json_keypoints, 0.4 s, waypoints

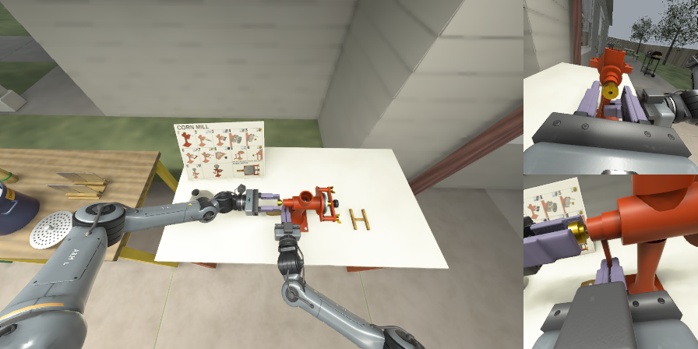R 503 -23 123, 96 20 -19, 21 -98 1, 7. L 502 17 189, 21 -98 1, -98 -21 -1, 40. Base. Camera 227 15 830, 52 12 -85, 22 -98 0
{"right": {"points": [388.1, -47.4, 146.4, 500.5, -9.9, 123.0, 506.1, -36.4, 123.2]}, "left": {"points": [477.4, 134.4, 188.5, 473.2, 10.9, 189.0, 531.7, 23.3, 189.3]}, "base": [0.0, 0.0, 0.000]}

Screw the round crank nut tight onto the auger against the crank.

{"right": {"points": [388.5, -48.7, 146.7, 501.7, -14.6, 123.7, 505.9, -34.8, 123.7]}, "left": {"points": [477.9, 134.1, 188.9, 482.6, 12.5, 211.1, 522.2, 20.7, 167.2]}, "base": [0.0, 0.1, 0.000]}
